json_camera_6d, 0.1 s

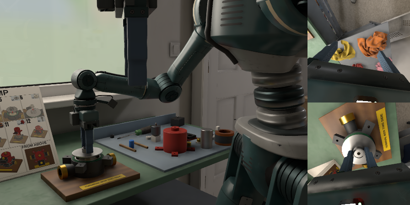R -204 138 933, 1 99 17, 49 14 -86, 31. L -26 -41 399, 0 99 17, 12 17 -98, 110. Base. Camera 393, 0 -99 -17
{"right": {"position": [-0.204, 0.138, 0.933], "rotation": [0.869, -0.095, 0.486, 0.495, 0.144, -0.857], "gripper": 0.031}, "left": {"position": [-0.026, -0.041, 0.399], "rotation": [0.992, -0.023, 0.120, 0.123, 0.170, -0.978], "gripper": 0.110}, "base": [0.000, 0.000, 0.000]}

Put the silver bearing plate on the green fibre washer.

{"right": {"position": [-0.203, 0.139, 0.934], "rotation": [0.867, -0.094, 0.489, 0.498, 0.144, -0.855], "gripper": 0.026}, "left": {"position": [-0.025, -0.041, 0.399], "rotation": [0.992, -0.023, 0.120, 0.123, 0.170, -0.978], "gripper": 0.110}, "base": [0.000, 0.000, 0.000]}
